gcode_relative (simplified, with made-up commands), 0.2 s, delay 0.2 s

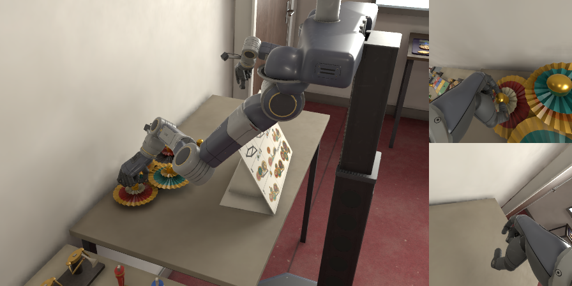R 438 -479 1001, -1 1 -100, 53 -85 -1, 22, tips 17 21 106, 17 73 107, 7 43 74, -10 40 66, -21 39 60. L 589 154 849, -1 0 -100, -69 -72 1, 11, tips 18 -27 107, 18 -64 108, 6 -44 69, -10 -40 62, -21 -40 56. Base. Camera -148 1166 1735, 34 -79 -50, -92 -40 0

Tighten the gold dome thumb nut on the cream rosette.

T2 G91 G1 X1.4 Y-0.4 Z0.1 A-0.3 B0.2 C-21.2 S0.0
T2 M100 (middle) 0.0 0.0 -1.5
T2 M100 (ring) 0.0 -0.4 -1.6
T2 M100 (little) 0.7 -1.1 -1.0
